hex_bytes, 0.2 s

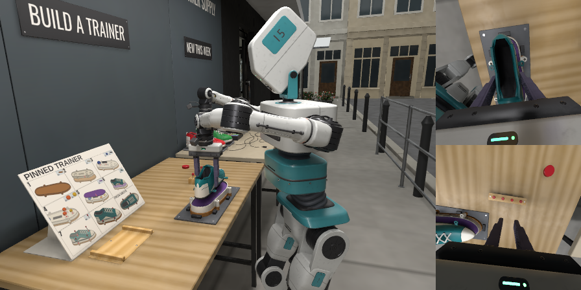R -67 334 1471, 0 100 -1, 31 1 95, 31. L -56 420 1128, 1 100 3, -96 0 30, 66. Base. Camera 526, -1 23 97, 100 3 0

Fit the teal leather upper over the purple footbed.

800800800800800800C247FF803883800800800901800800800
